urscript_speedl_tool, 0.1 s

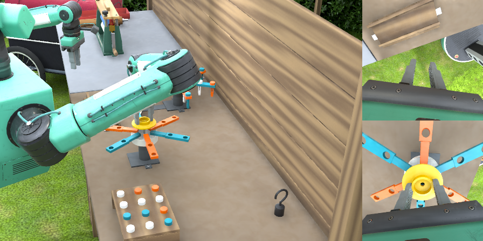R -125 871 1561, 0 100 1, -87 1 -49, 42. L -408 782 1843, 1 100 0, -25 0 -97, 28. Base. Camera 1038, 0 49 87, 100 -1 0

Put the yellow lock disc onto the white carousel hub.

speedl(in_tool([0.004, 0.003, 0.038, 0.01, -0.04, 0.00]), a=5) # right
rq_move(180) # right
speedl(in_tool([0.000, 0.000, 0.000, 0.00, 0.00, 0.00]), a=5) # left
rq_move(191) # left
set_base([0.000, 0.000, 0.00])
